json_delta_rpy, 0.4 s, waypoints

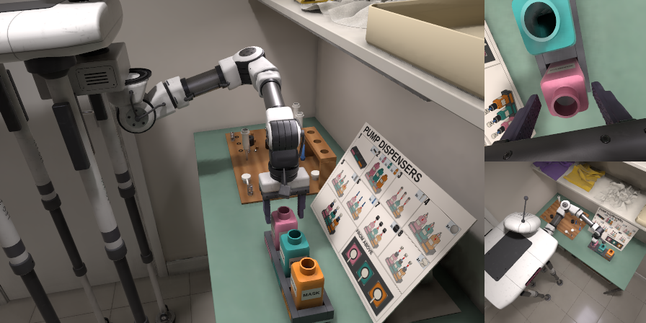R 590 -333 119, 1 0 -100, -100 1 -1, 72. Base. Camera 406 -1012 703, 11 85 -52, 98 -17 -6

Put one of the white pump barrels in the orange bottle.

{"arm": {"position": {"x": -0.5, "y": 22.7, "z": 46.3}, "rotation": {"roll": 0.3, "pitch": 0.2, "yaw": -0.4}, "grip": 0.38}, "base": {"forward": -0.3, "left": -0.4, "turn_left": 0.0}}
